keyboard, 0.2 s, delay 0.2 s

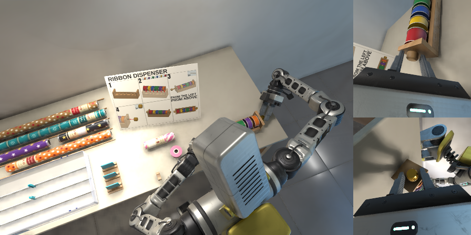R 383 1084 534, -34 58 -74, 25 -70 -67, 41. L 103 1086 424, 49 41 77, 21 80 -56, 41. Base. Camera 1145, -3 90 44, 100 4 0

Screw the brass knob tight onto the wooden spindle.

R> s1 i20 j7 L> a1 w1 k23 l9
